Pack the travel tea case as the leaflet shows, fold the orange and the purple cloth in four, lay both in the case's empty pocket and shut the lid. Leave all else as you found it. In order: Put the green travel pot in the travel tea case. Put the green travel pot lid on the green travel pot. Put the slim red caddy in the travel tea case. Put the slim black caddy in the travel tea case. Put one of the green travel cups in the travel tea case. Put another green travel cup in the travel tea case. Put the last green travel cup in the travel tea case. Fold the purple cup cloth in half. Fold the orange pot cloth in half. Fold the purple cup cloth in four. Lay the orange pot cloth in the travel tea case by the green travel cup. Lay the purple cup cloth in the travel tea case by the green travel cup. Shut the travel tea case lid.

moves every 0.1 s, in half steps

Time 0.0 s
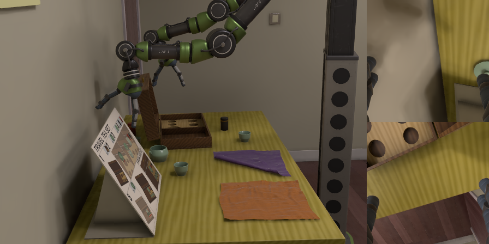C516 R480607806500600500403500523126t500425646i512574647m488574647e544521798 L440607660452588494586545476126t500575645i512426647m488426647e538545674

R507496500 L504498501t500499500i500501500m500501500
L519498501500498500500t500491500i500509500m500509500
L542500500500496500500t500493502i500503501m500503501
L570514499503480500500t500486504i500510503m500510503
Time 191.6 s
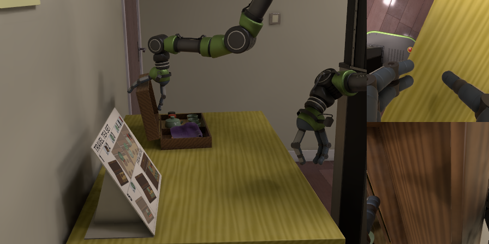C516 R460606719443582495418443494126t500427645i512572647m488572646e556543686 L596622573497597475407488464036t500527645i512474647m488474647e653543521

hold
hold
hold
hold
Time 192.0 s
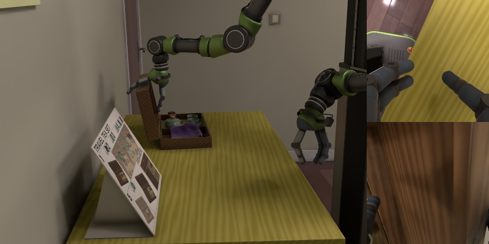C516 R459607719443582496418443494126t500427645i512572646m488572646e555543686 L596622573497597475407488464036t500527645i512474647m488474647e653543521

R523492502500500503500t500509500m500499500
R546482501500500507500t500513500
R569476503499500512500t500512500
R584472504499500514500t500511500
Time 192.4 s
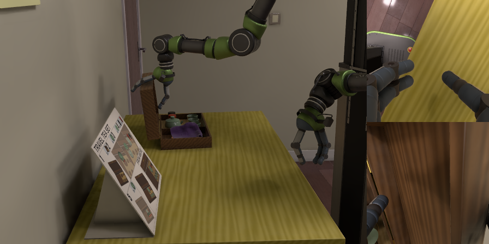C516 R465605720440580495420440494116t500439646i512573646m488571646e561546685 L596622573497597475407488464036t500527645i512474647m488474647e653543521

R591474504498500516500t500512500
R593476505499500519500t500512500
R593478505499500522500t500500501i500497501m500497501
R593478505498500523500t500501501i500493502m500493502
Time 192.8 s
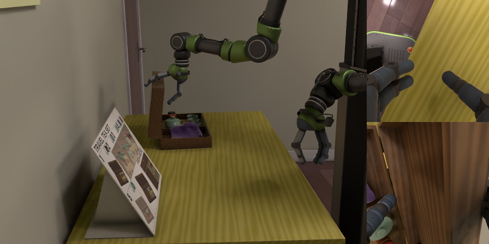C516 R478601720433574495426433495106t500448646i512572647m488570646e576552680 L596622573497597475407488464036t500527645i512474647m488474647e653543521

R591478507499500522500t500506500i500489503m500488503
R593478505499500519500t500514500i500486503m500485503
R593490505t500514499i500488502m500487502
R595504505t500512499i500488500m500488500
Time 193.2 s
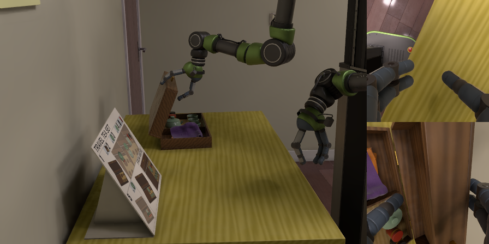C516 R492598721427568495433426495079t500460646i512557650m488555650e589555674 L596622573497597475407488464036t500527645i512474647m488474647e653543521

R593522505t500511498i500488499m500489499
R590538506t500491500i500508497m500507497
R580554506i500504497m500503497
R568566505i500496498m500501498
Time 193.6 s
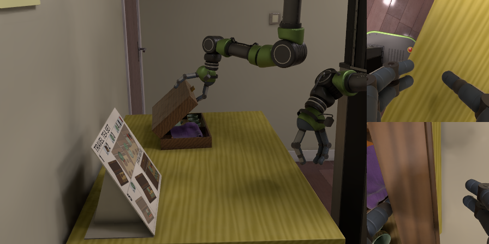C516 R505604722426567494433426495083t500455646i512556647m488554647e598555668 L596622573497597475407488464036t500527645i512474647m488474647e653543521

R556574504i500492499m500492499
R548574502i500496500m500495500
R539572501i500496500m500495500
R532568501t500506500
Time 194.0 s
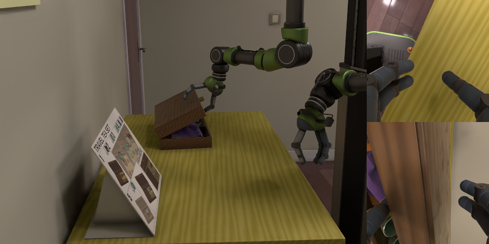C516 R512615723426567494433426495079t500452646i512549647m488548647e602555664 L596622573497597475407488464036t500527645i512474647m488474647e653543521

R526560502t500512499i500492500m500493500
R524554500t500517498i500489500m500490500
R522548501t500497500i500499500m500501500
R519544501t500490500m500503500
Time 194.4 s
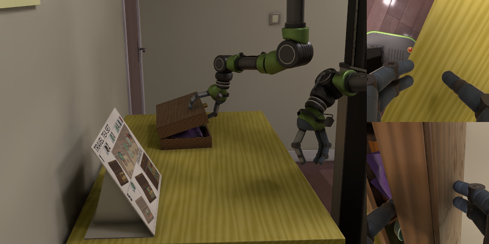C516 R515624723426567494433426495065t500460645i512542647m488542647e602555664 L596622573497597475407488464036t500527645i512474647m488474647e653543521

R516540502t500486501i500505500m500505500
R516536502t500492500
R517526500t500496500
R522516501t500499500
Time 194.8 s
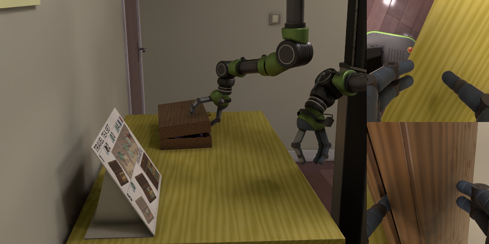C516 R517629723426567495433426495079t500449645i512545647m488545647e602555663 L596622573497597475407488464036t500527645i512474647m488474647e653543521

R522508501t500502500
R524508500
R522508501t500499500
R519510501
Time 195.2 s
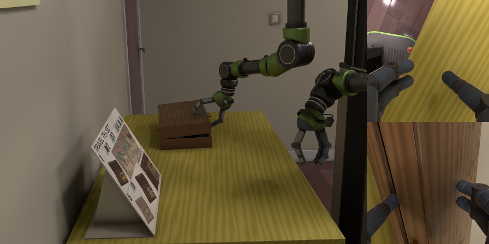C516 R521630723426567495433426495074t500454646i512545647m488545647e603555662 L596622573497597475407488464036t500527645i512474647m488474647e653543521

R516514502t500497500
R513514502
R509510501t500501500
Rt500502500
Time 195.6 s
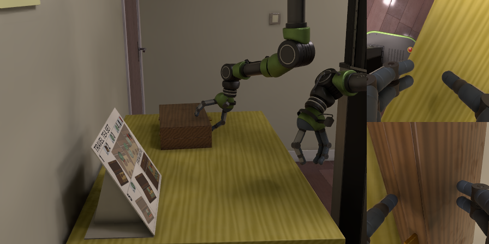C516 R523632723426567495433426495077t500451646i512545647m488545647e603555662 L596622573497597475407488464036t500527645i512474647m488474647e653543521

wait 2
R500500500
hold
R502498501
R509484501
R516466502
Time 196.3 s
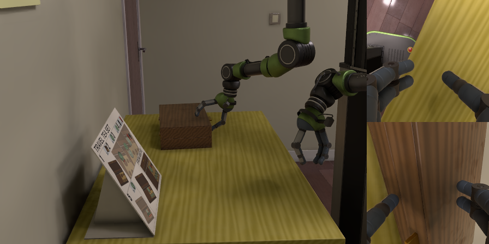C516 R523632724426567495433426495076t500453646i512545647m488545647e603555662 L596622573497597475407488464036t500527645i512474647m488474647e653543521

R520438500
R520416500
R513396499
R506388502
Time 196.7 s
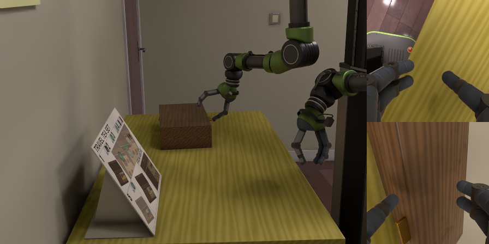C516 R526619724426567495433426495076t500453646i512545647m488545647e606554658 L597622573497597475407488464036t500527645i512474647m488474647e653543521

R500394500
R497408500
R496438499
R498464499
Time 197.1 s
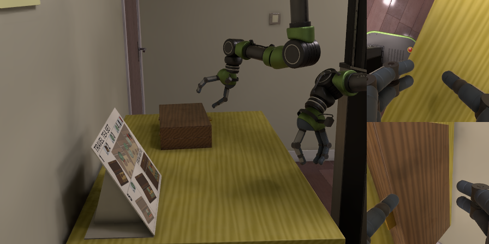C516 R525606724426567495433426495076t500453646i512545647m488545647e606554657 L596622573497597475407488464036t500527645i512474647m488474647e653543521

hold
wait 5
R499500502
hold
hold
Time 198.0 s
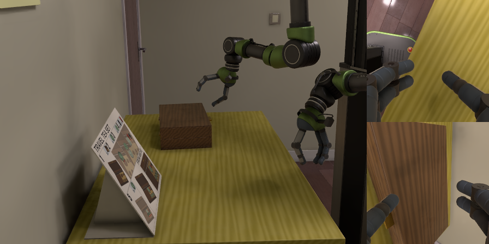C516 R525605724426567495433426495076t500453646i512545647m488545647e606554657 L596622573497597475407488464036t500527645i512474647m488474647e653543521

hold
hold
hold
hold
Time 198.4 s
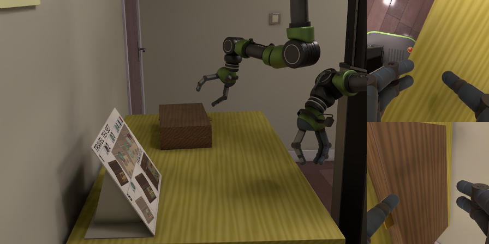C516 R525605724426567495433426495076t500453646i512545647m488545647e606554657 L596622573497597475407488464036t500527645i512474647m488474647e653543521

hold
hold
hold
